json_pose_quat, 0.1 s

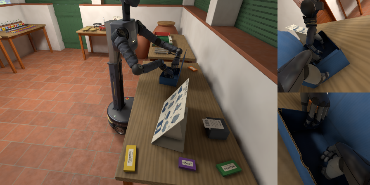R 499 -23 17, 0 1 -100, 89 46 1, 19, tips 16 31 124, 21 66 125, 4 65 125, -13 65 121, -28 68 109. L 513 131 44, -2 -19 -98, 9 98 -19, 8, tips 15 -35 124, 21 -58 125, 4 -58 124, -12 -58 120, -27 -61 109. Base. Camera 665 -1380 780, -28 77 -57, 94 34 0
{"right": {"position": [0.499, -0.023, 0.017], "rotation": [0.001, -0.519, -0.855, -0.006], "gripper": 0.019, "thumb": [0.016, 0.031, 0.124], "index": [0.021, 0.066, 0.125], "middle": [0.004, 0.065, 0.125], "ring": [-0.013, 0.065, 0.121], "little": [-0.028, 0.068, 0.109]}, "left": {"position": [0.513, 0.131, 0.044], "rotation": [0.007, -0.048, -0.994, 0.097], "gripper": 0.008, "thumb": [0.015, -0.035, 0.124], "index": [0.021, -0.058, 0.125], "middle": [0.004, -0.058, 0.124], "ring": [-0.012, -0.058, 0.120], "little": [-0.027, -0.061, 0.109]}, "base": [0.000, 0.000, 0.000]}

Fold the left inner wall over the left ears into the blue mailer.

{"right": {"position": [0.498, -0.026, 0.006], "rotation": [0.003, -0.519, -0.855, 0.002], "gripper": 0.034, "thumb": [0.012, 0.022, 0.125], "index": [0.022, 0.075, 0.127], "middle": [0.004, 0.066, 0.126]}, "left": {"position": [0.514, 0.131, 0.044], "rotation": [0.007, -0.048, -0.994, 0.094], "gripper": 0.000, "thumb": [0.017, -0.063, 0.112], "index": [0.020, -0.044, 0.119], "middle": [0.004, -0.051, 0.120], "ring": [-0.012, -0.056, 0.120], "little": [-0.027, -0.062, 0.109]}}
